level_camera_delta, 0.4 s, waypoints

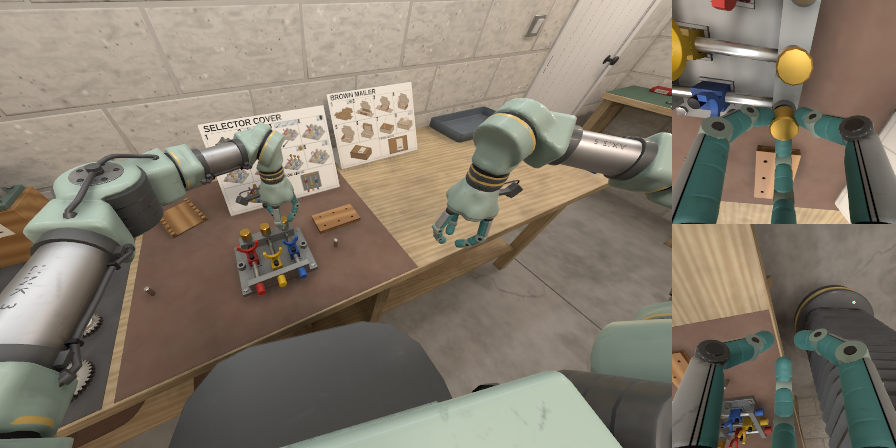R 261 387 330, 0 100 0, -27 0 -96, 24, tips 0 -20 147, 17 10 147, -17 10 147. L -159 478 472, 0 100 -1, -89 0 46, 22, tips 0 20 146, 17 -9 146, -15 -9 146. Base. Head -12 46. Camera 1378, 0 72 69, 100 0 0

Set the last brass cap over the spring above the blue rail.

R500500500500500500501t500500500i500500500m500500500 L500500501500625499485t500475486i470518478m529517478 B500500500
